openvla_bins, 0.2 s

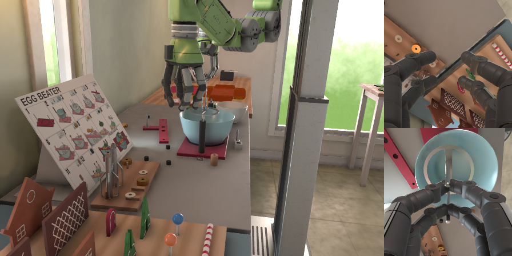R 48 -188 1239, -4 95 32, 95 13 -27, 0, tips 18 -3 145, 18 6 145, -18 4 145, -18 -5 145. L -21 -61 790, -3 95 31, 57 27 -78, 30, tips 19 23 146, 18 -23 146, -18 -22 146, -18 22 146. Base. Camera 1269, 3 -95 -31

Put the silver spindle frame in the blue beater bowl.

135 160 126 129 112 123 0 128 128 128 128 128 128 128 128 128 128 128 128 128 128 128 128 128 128 60 128 128 128 128 128 128 128 128 128 128 128 128 128 128 128
